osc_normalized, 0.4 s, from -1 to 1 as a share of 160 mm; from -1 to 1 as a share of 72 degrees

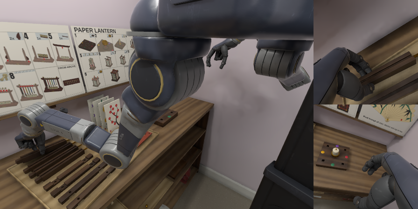R 389 -329 360, -3 21 -98, 100 5 -2, 58, tips 15 11 124, 24 83 125, 6 84 125, -10 40 66, -22 39 60. L 562 490 42, 0 1 -100, -89 -46 0, 19, tips 15 -30 125, 24 -63 126, 7 -63 125, -10 -41 66, -21 -39 59. Base. Camera -128 366 498, 76 -50 -41, -54 -84 3

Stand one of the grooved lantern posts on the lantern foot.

[0.216, 0.541, -0.046, 0.113, 0.010, 0.027, -0.17, 0.000, -0.014, 0.000, 0.000, -0.008, 0.001, 0.000, -0.001, 0.000, 0.000, 0.000, 0.008, 0.000, 0.000, 0.000, -0.147, -0.340, 0.303, -0.073, -0.026, -0.025, 0.96, 0.007, -0.055, -0.021, -0.001, 0.030, -0.012, -0.007, 0.034, -0.015, 0.000, 0.000, -0.023, 0.006, -0.007, -0.014, 0.000, 0.000, 0.000]
